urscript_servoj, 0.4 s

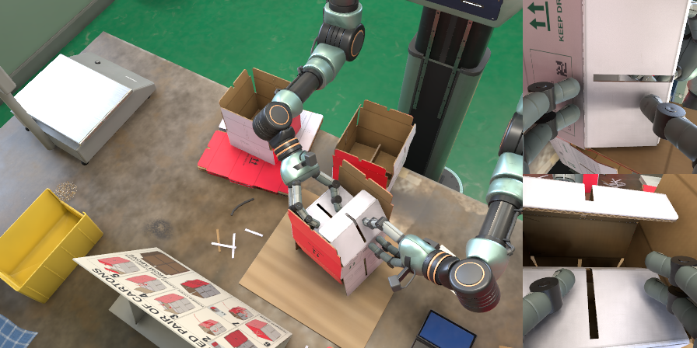R joints 6 -4 95 54 -71 7, 547 -25 204, 42 80 -43, 91 -34 24, 56, tips 0 -37 145, 12 36 147, -12 36 146. L joints 32 5 60 65 -105 83, 538 86 210, -20 -85 -48, -13 -46 88, 48, tips 0 33 145, 12 -32 147, -12 -32 146. Torso joints 893. Base. Camera 943 203 1151, -37 -36 -85, -55 83 -12
servoj([0.0973, -0.0763, 1.6581, 0.9404, -1.2394, 0.1180]) # right
rq_move(143) # right
set_thumb([0.000, -0.037, 0.145]) # right
set_index([0.012, 0.036, 0.147]) # right
set_middle([-0.012, 0.036, 0.146]) # right
servoj([0.5668, 0.0954, 1.0466, 1.1424, -1.8388, 1.4539]) # left
rq_move(158) # left
set_thumb([0.000, 0.033, 0.145]) # left
set_index([0.012, -0.032, 0.147]) # left
set_middle([-0.012, -0.032, 0.146]) # left
set_torso([0.893])
set_base([0.000, 0.000, 0.0000])

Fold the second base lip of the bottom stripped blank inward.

servoj([0.0965, -0.0770, 1.6696, 0.9344, -1.2438, 0.1286]) # right
rq_move(142) # right
set_thumb([0.000, -0.038, 0.146]) # right
set_middle([-0.012, -0.032, 0.147]) # left
